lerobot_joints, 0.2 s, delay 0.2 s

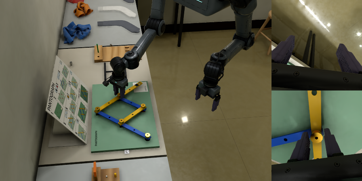R joints 10 -8 -18 72 38 -83 151, 463 -118 58, 0 0 -100, 20 -98 0, 34. L joints -31 -3 9 130 14 -99 -23, 242 308 167, 0 0 -100, 0 100 0, 94. Torso joints 576. Base. Camera 1195 891 1220, -48 -56 -67, -76 65 0
{"right_j1.pos": 10.0, "right_j2.pos": -7.8, "right_j3.pos": -18.4, "right_j4.pos": 72.5, "right_j5.pos": 37.6, "right_j6.pos": -83.0, "right_j7.pos": 150.5, "right_grip.pos": 36, "left_j1.pos": -31.4, "left_j2.pos": -3.2, "left_j3.pos": 9.1, "left_j4.pos": 130.0, "left_j5.pos": 13.5, "left_j6.pos": -98.7, "left_j7.pos": -22.8, "left_grip.pos": 100, "t1.pos": 575.8, "forward.pos": 0.0, "left.pos": 0.0, "turn_left.pos": 0.0}

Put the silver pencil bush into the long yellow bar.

{"right_j1.pos": 9.5, "right_j2.pos": -1.5, "right_j3.pos": -21.5, "right_j4.pos": 83.3, "right_j5.pos": 37.8, "right_j6.pos": -93.3, "right_j7.pos": 144.4, "right_grip.pos": 36, "left_j1.pos": -31.4, "left_j2.pos": -3.1, "left_j3.pos": 9.0, "left_j4.pos": 130.0, "left_j5.pos": 13.5, "left_j6.pos": -98.7, "left_j7.pos": -22.7, "left_grip.pos": 100, "t1.pos": 575.8, "forward.pos": -0.1, "left.pos": 0.0, "turn_left.pos": 0.0}
